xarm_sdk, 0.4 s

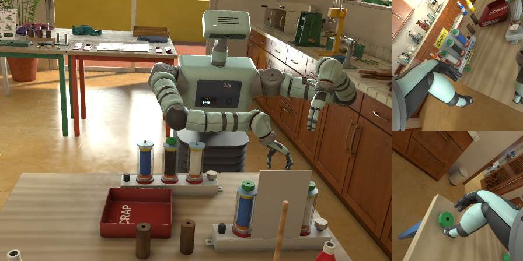R 429 191 845, 0 0 -100, 29 96 0, 48, tips 13 9 104, 20 70 105, 5 69 106. L 517 257 1051, 0 0 -100, -87 50 0, 48, tips 13 -9 105, 20 -69 105, 5 -70 105. Base. Camera 1754 -337 1518, -92 14 -37, 13 99 7
right.set_servo_cartesian([428.6, 191.5, 844.6, 179.9, -0.1, 163.4])
right.set_gripper_position(509)
right.move_thumb(12.6, 8.8, 104.4)
right.move_index(19.7, 69.9, 105.5)
right.move_middle(4.9, 69.4, 105.7)
left.set_servo_cartesian([517.1, 257.2, 1051.2, 179.8, 0.2, -119.9])
left.set_gripper_position(507)
left.move_thumb(13.1, -8.8, 104.5)
left.move_index(20.2, -69.2, 105.5)
left.move_middle(5.0, -69.7, 105.4)
base.move(0.0, 0.0, 0.0)

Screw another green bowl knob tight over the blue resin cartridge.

right.set_servo_cartesian([428.4, 190.8, 819.9, 179.9, -0.1, 163.4])
right.set_gripper_position(396)
right.move_thumb(12.6, 14.8, 104.4)
right.move_index(19.7, 64.9, 105.5)
right.move_middle(4.9, 64.4, 105.7)
left.set_servo_cartesian([517.0, 257.3, 1051.2, 179.9, 0.2, -119.9])
left.set_gripper_position(506)
left.move_thumb(13.6, -8.8, 104.6)
left.move_index(20.1, -69.4, 105.4)
left.move_middle(5.0, -69.5, 105.4)
base.move(0.1, -0.1, 0.0)
